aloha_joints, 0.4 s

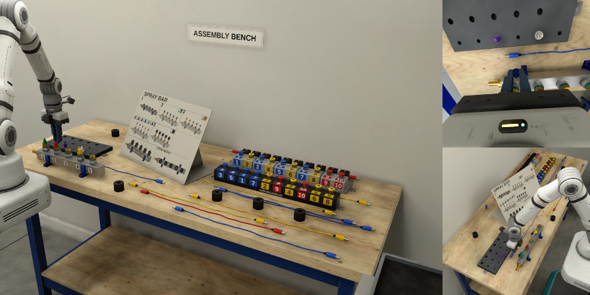R joints -25 28 120 0 32 26, 466 190 88, 0 0 -100, -1 -100 0, 12. Torso joints 547. Base. Camera -716 -1198 741, 82 43 -38, 47 -88 1
[-0.437, 0.482, 2.096, 0.007, 0.566, 0.445, 0.11, 0.547, 0.000, 0.000, 0.000]

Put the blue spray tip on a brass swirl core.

[-0.281, 0.330, 2.291, -0.002, 0.527, 0.297, 0.07, 0.547, 0.000, 0.000, 0.000]
